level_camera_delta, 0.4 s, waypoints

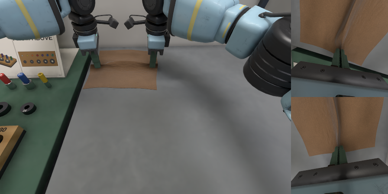R 26 325 437, -5 100 1, -1 -1 100, 2. L -179 324 433, 0 100 1, 17 1 -99, 3. Base. Head 0 50. Camera 348, 0 77 64, 100 0 0

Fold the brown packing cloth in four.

R504448494500500500498 L504448494500507500497 B500500500
